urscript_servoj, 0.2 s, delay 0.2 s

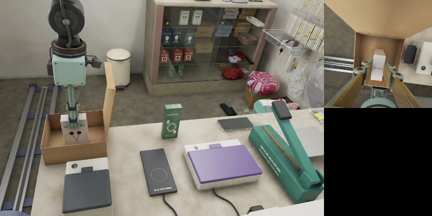R joints -8 35 144 7 4 1, 464 62 128, -7 0 -100, -1 -100 0, 34. Torso joints 264. Camera 544 -611 679, 25 76 -61, 96 -25 9
servoj([-0.1340, 0.6170, 2.5166, 0.1213, 0.0776, 0.0253])
rq_move(206)
set_torso([0.264])

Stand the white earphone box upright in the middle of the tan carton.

servoj([-0.1340, 0.6168, 2.5159, 0.1196, 0.0794, 0.0274])
rq_move(181)
